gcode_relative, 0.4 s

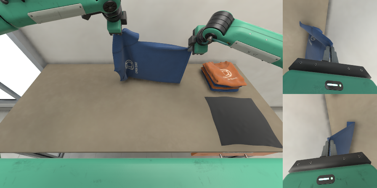R 688 -259 1081, 65 1 -76, -76 0 -65, 5. L 686 100 1170, 65 1 -76, 76 0 65, 4. Base. Head 0 52. Camera 131 -1 1407, 61 0 -79, 0 -100 0

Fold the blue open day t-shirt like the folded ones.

T1 G91 G1 X-29.4 Y0.5 Z-30.2 A-0.5 B3.1 C0.0 S6.4
T2 G91 G1 X-30.2 Y0.1 Z-31.1 A0.0 B2.7 C0.0 S5.9
